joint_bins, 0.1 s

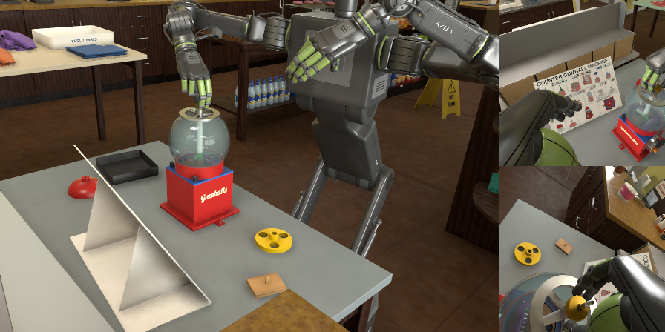R joints 105 66 -98 112 110 -57 -20, 436 -201 341, 0 0 -100, 45 90 0, 30, tips 17 23 124, 24 68 125, 6 69 125, -10 43 56, -22 42 51. L joints 100 60 -69 113 109 -69 43, 415 127 489, -22 -46 -86, -90 43 0, 96, tips 15 12 123, 21 -106 124, 4 -106 125, -13 -107 122, -28 -104 102. Torso joints 424. Base. Camera 1319 616 722, -73 -53 -43, -60 80 5

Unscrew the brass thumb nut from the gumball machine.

132 129 125 140 100 128 179 82 128 128 128 128 128 128 128 128 128 128 128 130 128 128 128 128 128 128 128 128 128 128 255 128 128 128 128 128 128 128 128 128 128 128 128 128 128 128 128 128 128 128
